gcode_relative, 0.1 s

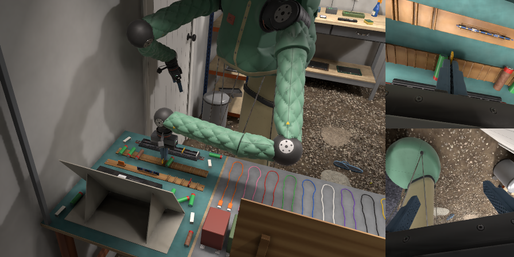R 227 -394 86, -29 0 -96, -19 -98 6, 110. L 617 161 68, 0 0 -100, 64 -77 0, 2. Base. Camera 1153 1152 1004, -47 -68 -57, -84 53 6

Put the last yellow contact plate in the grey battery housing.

T2 G91 G1 X-6.7 Y-27.0 Z-1.2 A0.0 B0.0 C0.0 S0.0
